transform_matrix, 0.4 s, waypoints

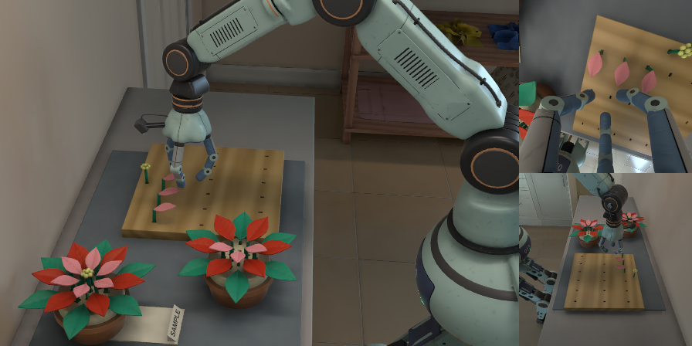R 534 -127 128, 3 13 -99, -22 -97 -14, 37, tips 0 -26 146, 23 13 147, -23 13 146. Base. Camera 318 1021 976, 5 -81 -59, -100 -7 2
matrix: 0.975 -0.219 0.032 0.534 -0.222 -0.966 0.133 -0.127 0.002 -0.137 -0.991 0.128; gripper: 0.037; thumb: 0.000 -0.026 0.146; index: 0.023 0.013 0.147; middle: -0.023 0.013 0.146
base: 0.000 0.000 0.000

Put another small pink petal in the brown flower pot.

matrix: 0.610 -0.783 0.120 0.558 -0.792 -0.604 0.088 -0.160 0.003 -0.149 -0.989 0.121; index: 0.024 0.013 0.147; middle: -0.024 0.014 0.146
